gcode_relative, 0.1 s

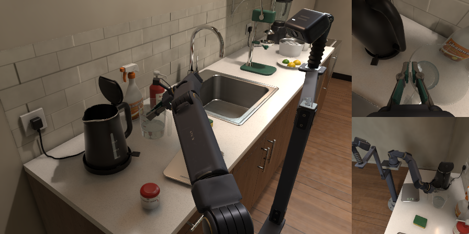R 628 -356 126, 60 42 -68, 61 -79 5, 7. Camera -22 355 684, 51 -69 -51, -80 -60 1

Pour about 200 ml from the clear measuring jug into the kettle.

G91 G1 X0.0 Y0.0 Z6.0 A0.0 B0.0 C0.0 S0.2
